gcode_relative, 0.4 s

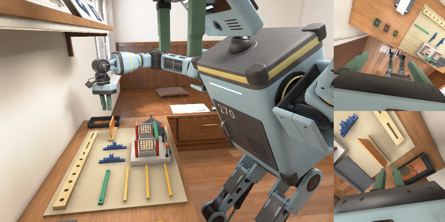R 503 -492 135, -2 7 -100, 76 -65 -6, 21. L 438 229 460, 0 0 -100, 0 -100 0, 110. Base. Camera 592 573 478, -34 -88 -34, -93 37 -2

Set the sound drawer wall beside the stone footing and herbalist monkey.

T1 G91 G1 X-3.6 Y44.1 Z-0.4 A-2.7 B-1.2 C15.6 S20.7
